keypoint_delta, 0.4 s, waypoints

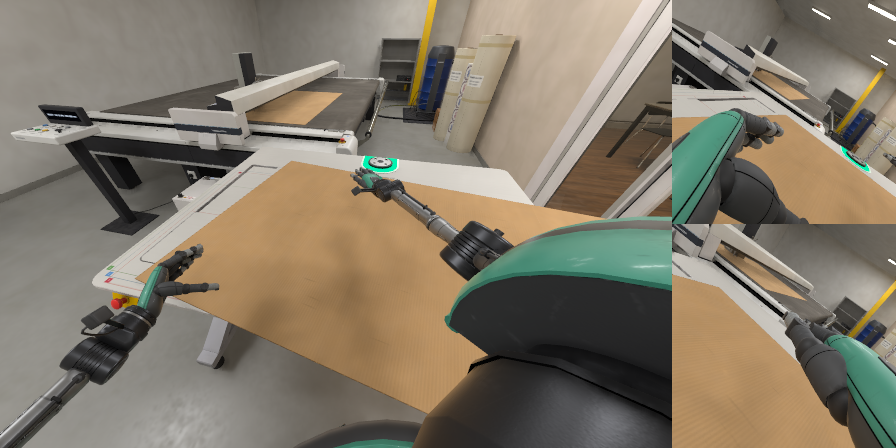R 106 475 766, -18 87 45, -14 -48 87, 29, tips 55 104 74, 26 142 99, 5 153 102, -18 145 97, -39 120 88. L -310 422 347, 74 23 63, 58 25 -77, 96, tips 15 12 123, 21 -106 124, 4 -106 125, -13 -107 122, -28 -104 102. Head -32 39. Camera 1472, 0 64 77, 100 -1 0

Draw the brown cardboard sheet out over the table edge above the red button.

R499513500500503497499498505i501503496m500500500l499502496 L500499500
